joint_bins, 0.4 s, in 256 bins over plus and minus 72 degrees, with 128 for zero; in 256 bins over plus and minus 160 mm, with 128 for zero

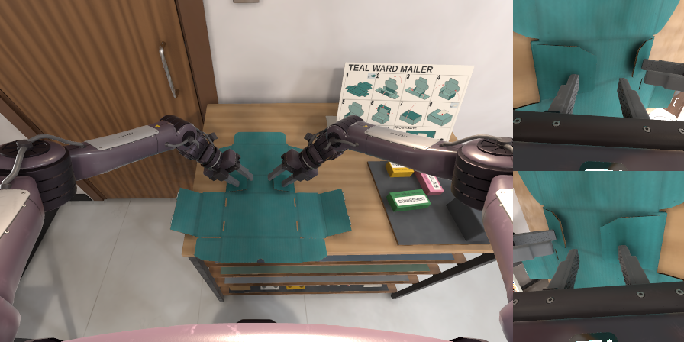R joints 74 28 -106 60 -39 30 -49, 583 -71 44, 0 62 -78, -1 -78 -62, 50. L joints 73 24 -103 58 -41 28 -50, 583 44 43, -1 -62 -78, -1 -78 62, 50. Torso joints 845. Base. Head 0 53. Camera 132 0 688, 60 0 -80, 0 -100 0

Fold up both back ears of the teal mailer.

143 130 124 141 111 116 134 117 142 130 125 140 112 115 135 116 128 128 128 128 128 128
